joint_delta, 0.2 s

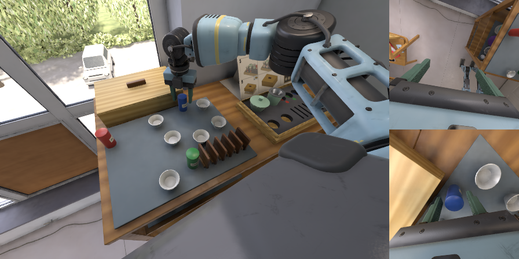R joints 131 30 -110 70 -76 80 -99, 627 -229 68, -1 0 -100, -69 -73 1, 58. L joints 9 125 38 101 125 -94 30, 445 380 293, 0 0 -100, 0 -100 0, 110. Torso joints 365. Base. Head -30 51. Camera 195 -38 441, 55 -32 -78, -50 -87 0

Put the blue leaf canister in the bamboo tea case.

R497500500501498497501500 B500500500
